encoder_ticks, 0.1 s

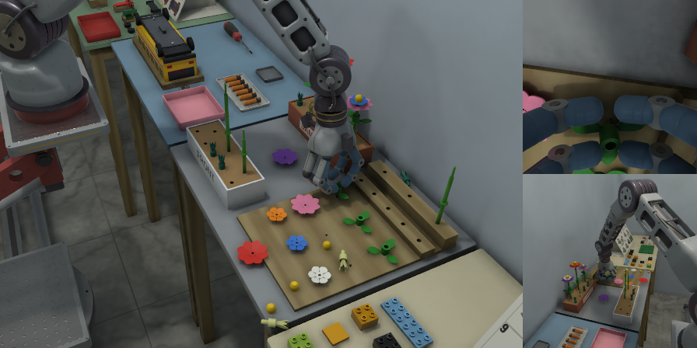R joints 40 50 91 -11 32 -41, 763 -441 31, 3 -16 -99, 98 18 0, 6, tips 18 -11 130, 18 11 130, -18 13 131, -18 -13 131. Torso joints 408. Base. Camera 282 -1105 734, 33 69 -64, 90 -43 0
2506,2621,3082,1920,2410,1576,6,18,-11,130,18,11,130,-18,13,131,-18,-13,131,408,0,0,2048

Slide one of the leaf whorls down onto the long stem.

2506,2611,3082,1923,2420,1573,7,18,-12,130,18,12,131,-18,11,130,-18,-11,131,408,0,0,2048
